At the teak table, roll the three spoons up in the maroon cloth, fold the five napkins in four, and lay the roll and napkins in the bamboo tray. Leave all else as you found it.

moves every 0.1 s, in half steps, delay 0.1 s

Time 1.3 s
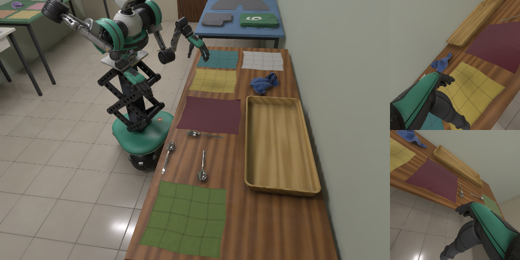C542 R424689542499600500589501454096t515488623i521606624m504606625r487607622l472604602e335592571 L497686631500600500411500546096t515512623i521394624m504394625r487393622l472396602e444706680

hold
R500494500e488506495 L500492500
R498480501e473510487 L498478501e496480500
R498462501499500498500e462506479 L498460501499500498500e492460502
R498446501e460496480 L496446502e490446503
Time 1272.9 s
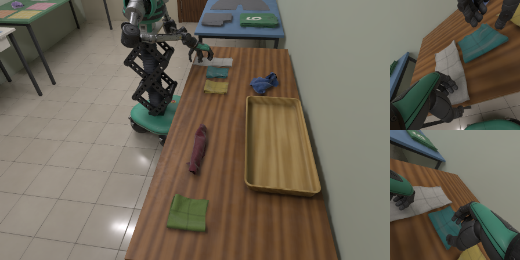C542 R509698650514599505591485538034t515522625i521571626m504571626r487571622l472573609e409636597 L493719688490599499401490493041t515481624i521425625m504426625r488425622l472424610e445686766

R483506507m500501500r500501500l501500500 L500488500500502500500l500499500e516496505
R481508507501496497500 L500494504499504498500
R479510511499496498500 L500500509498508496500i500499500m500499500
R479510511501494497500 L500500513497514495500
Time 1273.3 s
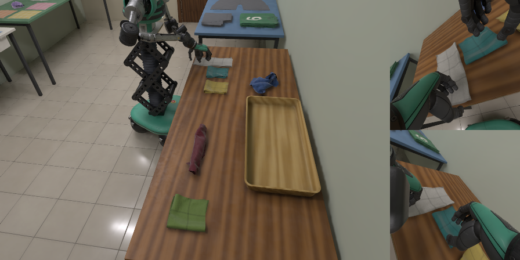C542 R506699651514599507590484540034t515522625i521571626m504571626r487572622l473573609e408633596 L493716688490600499401490494040t515481624i521426625m504426625r488425622l472423610e448685767

R477510512l500501500 L500500518496520493500t500501500r500499500
R477512512502496499500 L499500523496524493500
R476512515501494497500 L499500528497528490500l500499500
R476512515501494497500 L501500531495530487500
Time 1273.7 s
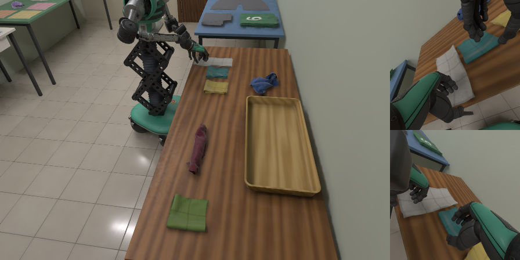C542 R502702654516598508589483542034t515522625i521571626m504572626r487572622l473574609e407629596 L493717691495600498400495507042t515481624i521425625m504425625r488424622l472423610e449686775

R477514517 L501500533495534487500m500499500
R479514516502496499500 L500502534494536488500
R480514522501496497500t500499500i500501500m500501500r500501500l500501500 L501500536494536488500t501501500i500499500r500499500l500499500
R481516528501496497500 L501502536493536486500e511474587
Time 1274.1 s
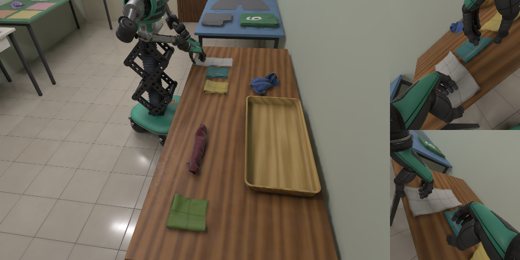C542 R497704657517598509587481545034t515522625i521571626m504572626r487572622l473574609e406628596 L494717697503600495405504529042t514481624i521425625m504424625r488424622l472422610e449685790

R479520542501498497500t500498500i500502500m500502500r500502500l500502500 L501500536494536485500
R480524553501498497500 L500500534495534487500
R481526564503498496500t500498500i500502500m500502500r500502500l500502500 L499500532494532489500t500501500m500499500
R482528570503498496500t500498500 L500502530494530489500
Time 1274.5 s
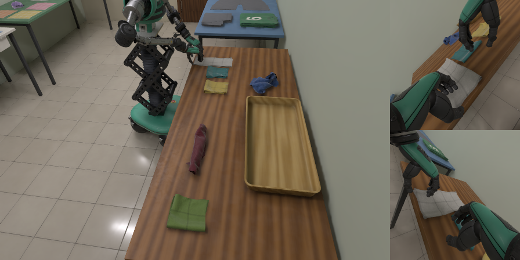C542 R494708665519598510586479547037t515521625i521573626m504573626r487574622l473576609e403637598 L494717704511599490416515552044t515482624i521424625m504424625r488423622l472421610e451679806

R483528572503498496500t500498500i500502500m500502500r500502500l500502500 L500502527494526489500i500499500r500499500l500499500
R485528566501498497500t500498500e489566540 L502502521495522491500
R489526553502498499500t500498500i500502500m500502500r500502500l500502500e493550533 L502500517497518495500
R493522538502498499500 L501500511498512496500
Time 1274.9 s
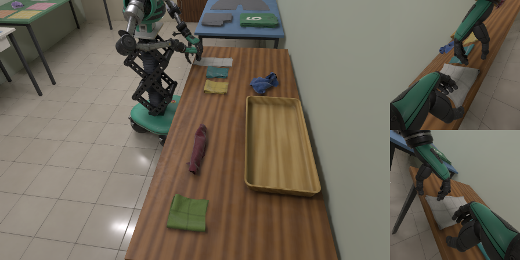C542 R490714678521597511585476548041t515519625i521575626m504575626r487576622l473578609e398653606 L494717709516598484428522566045t515483624i521423625m504423625r488423622l472421610e452672817

R494522523 L499504507499506498500
R496520509 L499506503499502498500
R498518501 L501508502
R500516500 L500512500
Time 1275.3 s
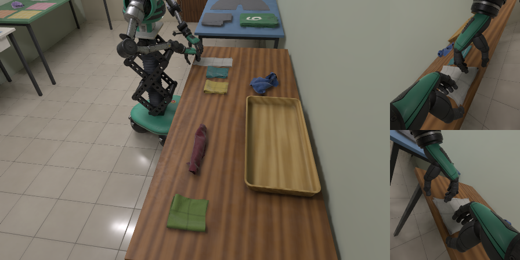C542 R489719684521597512584476548044t515517625i521576626m504577626r487577622l473579609e397659611 L494718711517597482432524570045t515483624i521423625m504423625r488422622l472421610e452670820

R500516500 L500516500
R500514500 L500518500
R500512500 L500516500
R500510500 L500514500
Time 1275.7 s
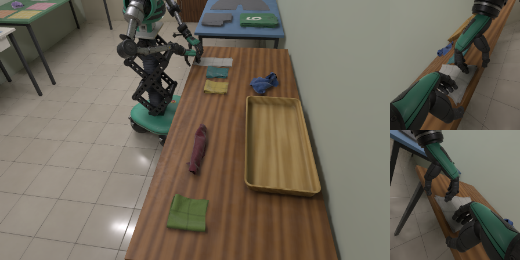C542 R489722684521597512584476548044t515517625i521576626m504577626r487577622l473579609e397660612 L494721711517597482432524569045t515483624i521423625m504423625r488422622l472421610e451670820

R500508500 L500512500
R500506500 L500510500
R500504500
hold
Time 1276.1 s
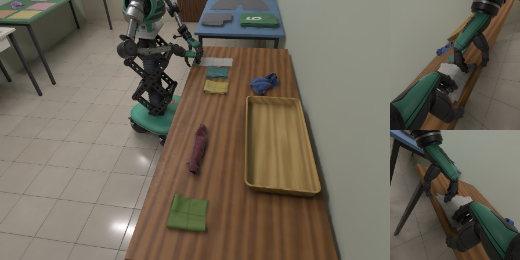C542 R489723684521597512584475548044t515517625i521576626m504576625r487577622l473579609e397661613 L494723711517597482432524569045t515483624i521423625m504423625r488422622l472421610e450671819

R500504500500500500500
hold
hold
R494502501502500499500t500502500i500499500r500498500l500498500 L496500500496500497500t500499500i500502500m500502500r500502500l500501500
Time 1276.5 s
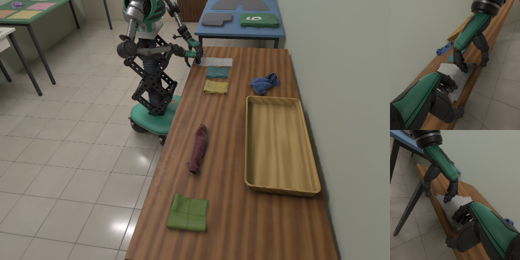C542 R489724684522597512584475548044t515517625i521576626m504576625r487577622l473579609e397661613 L494723711517597482432524569045t515483624i521423625m504423625r488422622l472421610e450671819

R490502503503500496500t500504500i500496500m500497500r500497500l500497500 L488502499495502496500t500496500m500501500r500506500l500506500
R486502503503500494500i500497500m500499500r500494500l500494500 L486502498495502494500t500498500m500502500r500502500l500500499
R487502505503500494500t501510498i500494499m500496499r500494500l500494500 L486500498494500492500t500498500m500501500r500505500l501504500
R486502503503500494500t500503500i500497500m500496500r500497500l500497500 L487500500492500493500t500492499i500505499m500503499l500503500
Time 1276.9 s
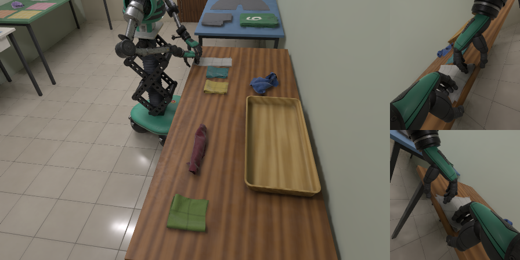C542 R488724684525596514583471548038t515521625i521574626m504575625r487573622l473575609e394661613 L492724711520596479434529569041t515480624i521425625m504424625r488426622l472423609e448671820

R488502504503500494500t500504499i500497499m500499500r500497500l500497500 L487500500492500493500t500497500i500505500m500504500r500505500l500505500
R487502505503500494500t500508499i500494499m500498500r500497500l500497500 L488500499492500493500t500497500m500504500l500504500
R487502505503500494500t500502500i500495500m500496500 L487502500492500493500t500498501i500503501m500504501r500504500l500504500
R487500505503500494500r500498500l500498500 L487502500492500493500i500504500m500504500e480502506
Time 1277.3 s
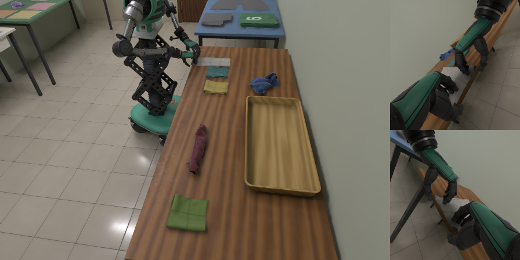C542 R485724685529594517582466547027t515529623i521569625m504573625r487568622l472570609e389661615 L490724710525593474435536567033t515476624i521430625m504428625r488431622l472428609e443672821

R488500504503500494500t500500501i500497500m500496500r500497500l500497500 L487502500495500494500t500497500i500505500m500505500r500504500l500505500
R495500503i500496500m500495500r500497500l500497500 L494498497t500496500i500505500m500505500
R502500504t500503500i500495500m500495500r500495500l500495500 L500498496499500498500t500496500i500505500m500505500r500504500l500505500
R506498503t500503500i500495500m500495500 L504498495i500504500m500505500
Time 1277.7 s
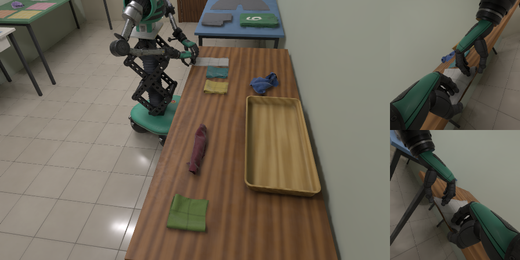C542 R484724686533593519580462546022t515529624i521566625m504568625r487565622l472567609e385661617 L488723710528592471436540566023t516472624i521435625m504434625r488435622l472433609e440672822

Rt500504500i500495500m500495500r500495500l500495500 L505498497t499496500i500505500m500505500r500505500l500504500
R504500503i500496500m500495500 L504498495t499496500m500505500
R504500503t500504500i500495500m500495500r500496500l500496500 L503498496t500496500i500505500m500505500r500505500l500504500
R505500502t500504500m500495500 L503498496t500496500m500505500
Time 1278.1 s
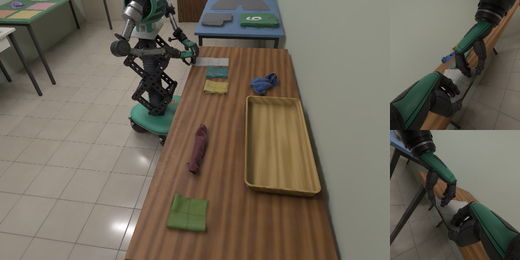C542 R485723687533593519580462546013t515533624i521560626m504562625r487560622l472562609e386661617 L489723709528591471437541566013t515468624i521440626m504439625r488440622l472438609e440673821

R505500502t500504500i500494500m500495500r500495500l500495500 L503498496t500495500i500505500m500505500r500505500l500505500
R505500502t500504500i500494500m500494500r500494500l500495500 L504498495i500506500m500506500r500506500l501506500
R504500503t500504500i500494500m500494500r500494500l500495500 L504498495t500495500i500506500m500506500r500506500l501506500
R503502501500500500500t500504500i500493499m500494500r500494500l500495500 Lt500495500i500506499m500506499r500506500l501506500
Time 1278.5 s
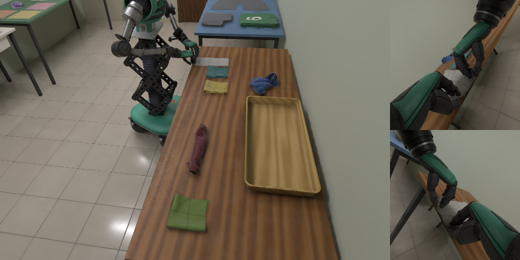C542 R486723687533593519580462546004t515537624i521555626m504557626r487554622l472556609e387662617 L490722708528591471437541566004t515463624i521446626m504444626r488446622l472444610e441673821

Rt500505500i500493498m500494499r500494500l501495500 Lt500495500i500507498m500507499r500506500l500506500
Rt500506500m500498499l501495500 Lt500494499m500507499
Rt500508499i500495498 Lt500492499m500502499
Rt501511496i499493498m501496498 Lt500491497i499504499m501504498
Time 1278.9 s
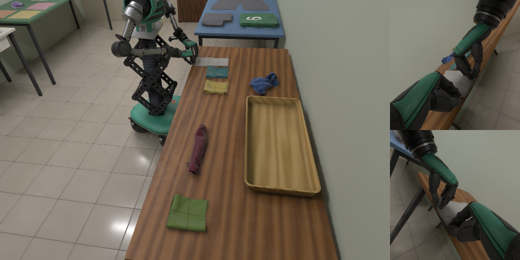C542 R486722687533592519580462546000t515538626i522552626m504555626r487548622l473551609e387662617 L490722708528591470437541566000t515462625i522449626m503448627r487453622l472450610e441673820

Rt502519492i498488496m501493498l500499500 Lt501483494i498509497m501506497
Rt502526488i498484493m501491496 Lt502475489i498514494m501509496
Ri498485494m500492497 Lt503474489i498515494
hold
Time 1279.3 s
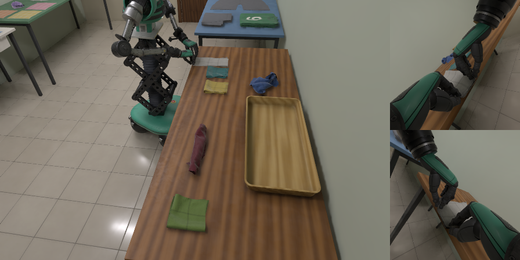C542 R486722687533592519580462546000t515539625i524551626m504554626r487547622l473549609e387662617 L490722708528591470437541566000t515459625i523449626m504448626r488453622l472451610e441673820

Rm500491496
Ri500484493 Lm501509496
R501504497 Lr501503498
Ri502484494
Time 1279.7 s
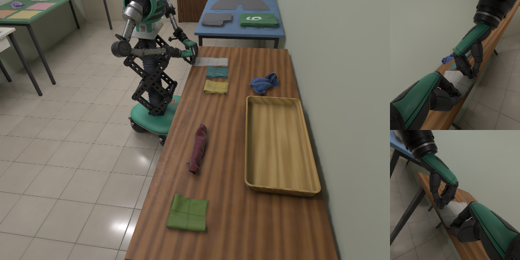C542 R486722687533592519580462546000t511540624i516552626m503554626r487547622l473549609e387662617 L490722708528591470437541566000t514458624i522448626m504448627r488453622l472451610e441673820

hold
hold
hold
hold
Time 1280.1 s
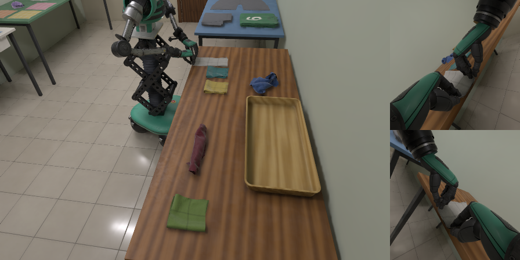C542 R486722687533592519580462546000t512540625i517552626m503553626r487547622l473549609e387662617 L490722708528591470437541566000t514458624i522449626m504447627r488456620l472451610e441673820

hold
hold
hold
hold
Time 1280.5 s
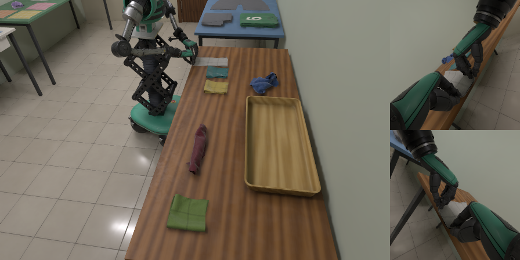C542 R486722687533592519580462546000t512540625i517552626m503553626r487547622l473549609e387662617 L490722708528591470437541566000t514458624i522449626m504447627r488456620l472451610e441673820

hold
hold
hold
hold
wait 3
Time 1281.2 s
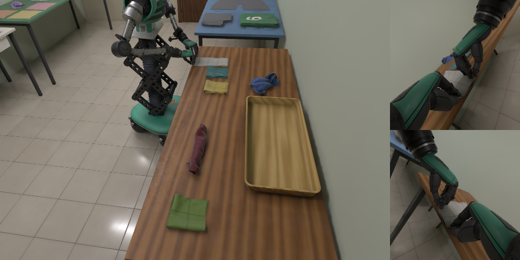C542 R486722687533592519580462546000t512540625i517552626m503553626r487547622l473549609e387662617 L490722708528591470437541566000t514458624i522449626m504447627r488456620l472451610e441673820

hold
hold
hold
hold
Lr500499500
